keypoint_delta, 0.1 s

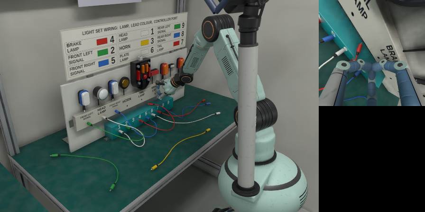R 11 637 1430, -55 69 47, 30 -36 88, 0, tips 0 -7 132, 6 4 131, -7 4 132. Base. Camera 774, 1 44 90, 100 -2 0

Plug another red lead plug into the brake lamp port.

R504499497t500503501i498498502m503498500
